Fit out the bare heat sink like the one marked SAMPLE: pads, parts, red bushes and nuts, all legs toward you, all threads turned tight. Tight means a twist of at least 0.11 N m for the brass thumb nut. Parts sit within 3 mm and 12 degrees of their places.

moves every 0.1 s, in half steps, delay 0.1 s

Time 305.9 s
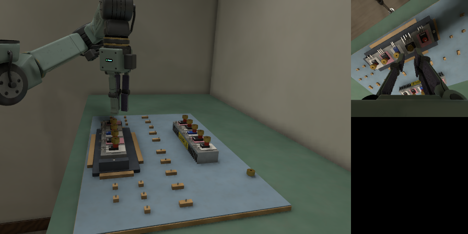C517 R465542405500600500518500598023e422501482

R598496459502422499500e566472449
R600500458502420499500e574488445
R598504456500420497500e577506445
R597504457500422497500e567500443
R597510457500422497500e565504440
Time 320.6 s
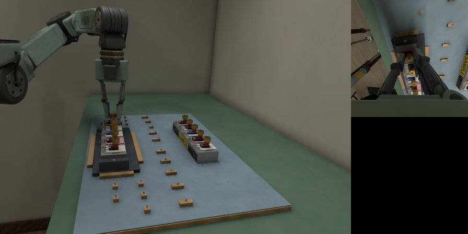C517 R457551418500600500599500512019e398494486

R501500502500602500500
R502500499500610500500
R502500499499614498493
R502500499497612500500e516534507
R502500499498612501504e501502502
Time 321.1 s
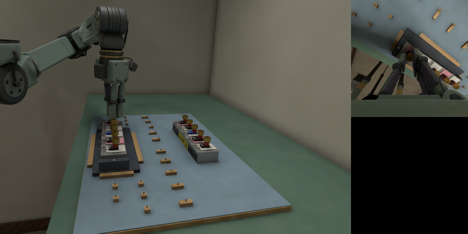C517 R457551418500600500569500428015e405506490

R502500499500612500500e501502502
R502500499499614498500e500504500
R502500499499612498500e494494499
R502500499500610500500e500498500
R499500498498610501500e501504502
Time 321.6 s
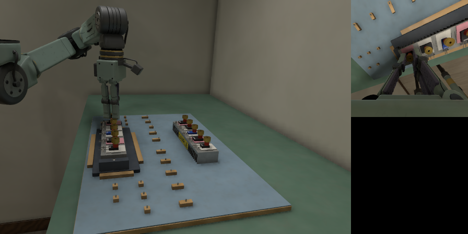C517 R457551419500600501475501403016e405507490

R499500498498610501500e497496500
R499500498498610501500e500500500
R499500498500612500500e501504502
R499500498498612501500e497496500
R499500498498612501500e498500501
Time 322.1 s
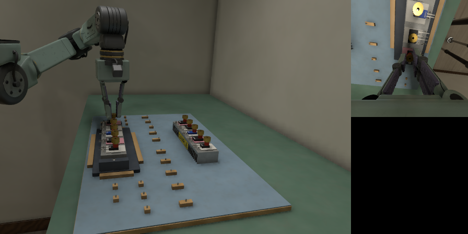C517 R458551418500600501404500470016e406507490

R499500498498612501500e501504502
R497500500500612500500e497496500
R498500501500610500500e498502501
R498500501500610500500e500504500
R498500501498610501500e496494498
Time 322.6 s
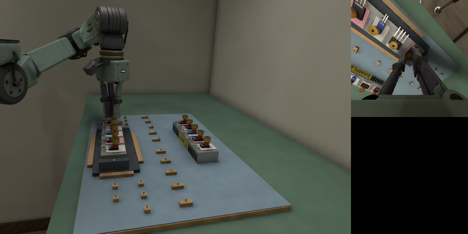C517 R458551418500600500425500566016e405507490

R498500501498610501500e500502500
R498500501500612500500e503504500
R498500501500610500500e502500499
R498500501500610500500e506508501
R501500502500612500500
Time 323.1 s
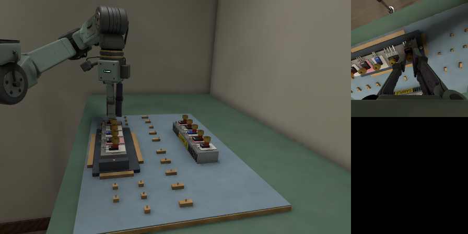C517 R457551418500600500516500599016e405508490

R501500502500604500500
R501500502500566500500e518534503
hold
R501500502500504500500
hold
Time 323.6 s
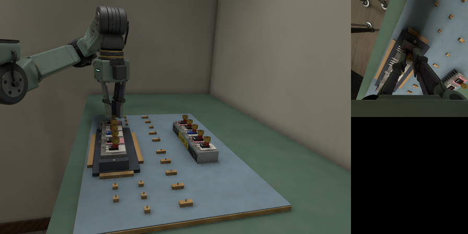C517 R457551418500600500570500572016e410515491

hold
R501500502500498500510
R501500502500498500507
hold
hold
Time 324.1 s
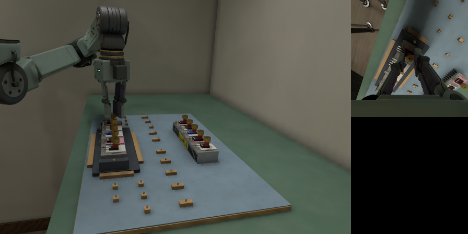C517 R458551418500600500570500572023e410515491

R500500500500492500500
R500500500500454500500
R500500500502414499500
R500500500502392499500e465438492
R499500498500388500500
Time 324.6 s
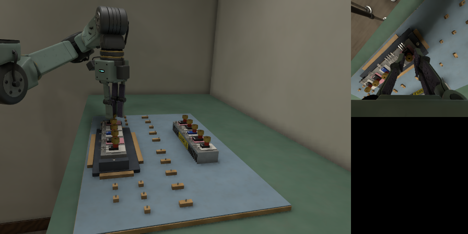C517 R458551418500600501535499594023e407511491

R500500500500388500500
R500500500500390500500e476456489
R500500500499392498500e485480494
R500500500499388498500e494496499
R500500500500388500500e498500501
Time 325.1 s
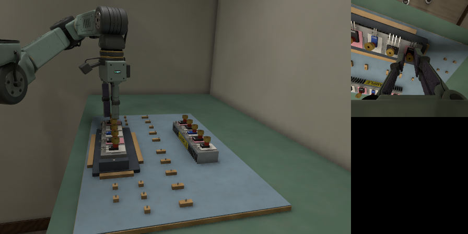C517 R457551418500600500439500579023e400498488

R500500500500388500500e499498498
R500500500500390500500e500502500
R500500500500388500500e504508502
R500500500500390500500e500500500
R500500500500390500500e497494497
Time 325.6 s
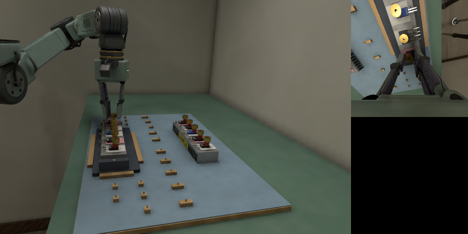C517 R457551418500600500401500489023e400498488

R500500500500390500500e500502500
R500500500500390500500e504508502
R500500500500390500500e499496498
R500500500500390500500e499496498
R498500501501390502500e503504500
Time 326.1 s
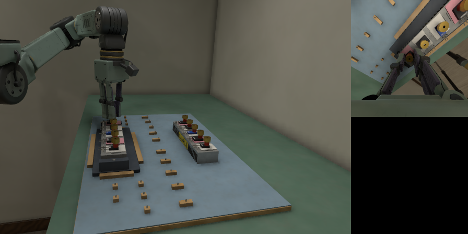C517 R458551418500600500457500410023e400498488

R500500500501390502500e504504502
R500500500500390500500e500500500
R500500500500388500500e497498500
R500500500500390500500e499498498
R500500500500390500500e499498498
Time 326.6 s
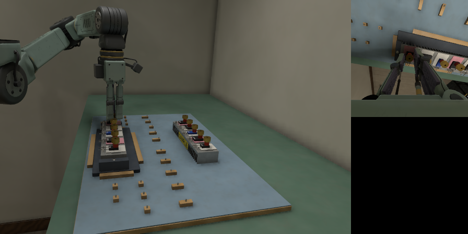C517 R457551418500600500554500416023e400498488

R500500500502390499500e504506502
R500500500501388502500e502496499
R500500500500390500500e497492497
R500500500500404500487e489480493
R500500500500478500500
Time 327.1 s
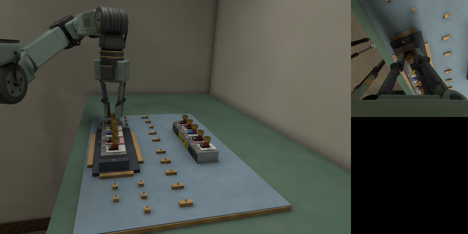C517 R457551418500600500600500500023e400497488

R500500500500562500500
R500500500500602500500e532564518
R502500499500612500500
R502500499500612500500e522538508
R502500499499612498494e501504502
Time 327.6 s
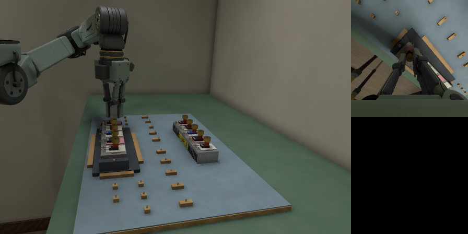C517 R457551418500600501582501442016e404506490

R502500499499614498500e500502500
R502500499498612501500e501502502
R502500499498612501500e499496498
R502500499500610500500e501504502
R499500498499612498500e498504501
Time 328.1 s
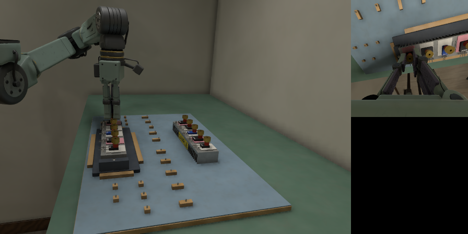C517 R457551419500600501493501400016e405506490

R499500498497610500500e501508502
R499500498498614501500e501504502
R499500498498612501500e499496498
R499500498498612501500e500500500
R499500498500610500500e501504502
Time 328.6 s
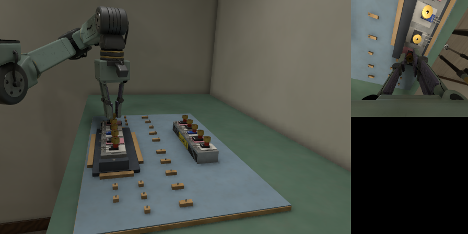C517 R458551418500600500411500454016e405507490

R499500498500612500500e497494500
R499500498498612501500e500500500
R498500501498612501500e500502500
R498500501500610500500e496494498
R498498501500610500500e500500500
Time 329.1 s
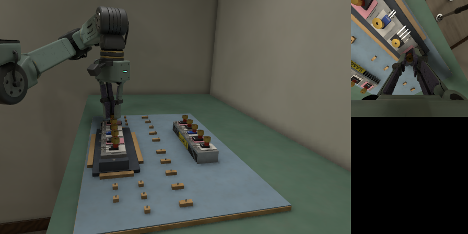C517 R458551418500600500414500552016e405508490

R498498501500610500500e503504500
R498498501500612500500e499496498
R498498501500612500500e499498498
R498498501500610500500e502502499
R501498502500612500500e513520503
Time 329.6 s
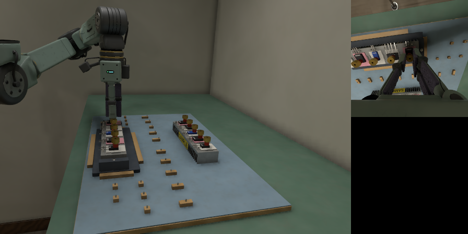C517 R457552418500600500498500600016e405507490

R501498502500612500500
R501498502500606500500
R501498502500566500500
R501498502500524500500
hold
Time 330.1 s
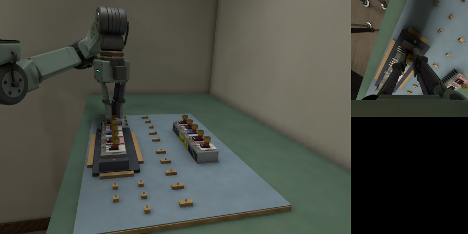C517 R457552418500600500571500571016e411517491

hold
R501498502500498500510
R501500502500498500507
hold
hold
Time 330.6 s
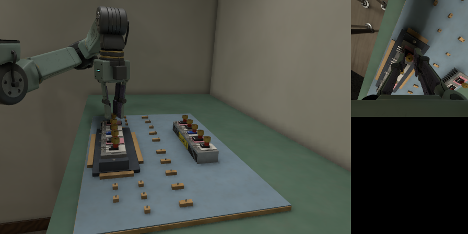C517 R458551418500600500571500571023e411517491

R500500500500492500500
R500500500500454500500
R500500500500414500500e472450497
R499500498502394499500
R500500500502390499500
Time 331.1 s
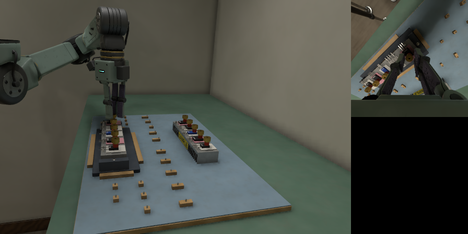C517 R458552418500600500536500593023e408512491

R500500500500388500500e464436488
R500498500500390500500
R500498500500390500500e480466491
R500500500499390498500e494498499
R500502500499390498500e498506501
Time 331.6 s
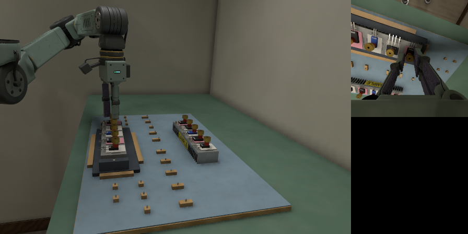C517 R457551418500600501439499579023e400497488

R500500500500390500500e500502500
R500500500500390500500e500500500
R500500500500390500500e500498500
R500500500500390500500e500500500
R500500500500390500500e504508502
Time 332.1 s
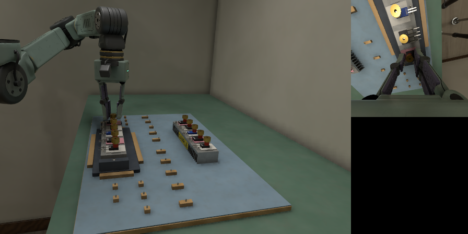C517 R457552418500600500400500490023e400497488

R500500500500390500500e499498498
R500500500500388500500e496494498
R498500501501390502500e500500500
R500500500500390500500e505510503
R500500500500388500500e499498498
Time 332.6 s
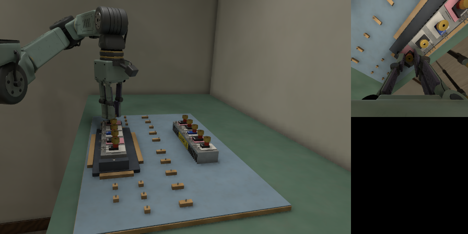C517 R457552418500600500455500410023e400497488

R500500500500390500500e499498498
R500500500501386502500e503502500
R500500500500386500500e503504500
R500500500500388500500e499498498
R500500500500390500500e499496498
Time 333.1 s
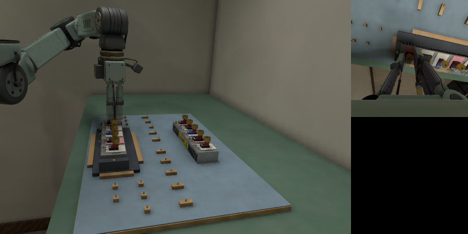C517 R457552418500600500553500415023e400498488

R500500500501388502500e499494498
R500500500501388502500e500498500
R500500500502390499500e493488495
R500500500502406499487e496494498
R500500500500478500500
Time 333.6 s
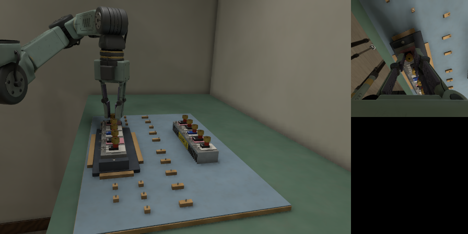C517 R458552418500600501600500498023e399496487

R500500500498560501500e527552517
R501500502500602500500
R502500499500610500500e524544511
R502500499499612498493e514528504
R502500499499614498500e504510502
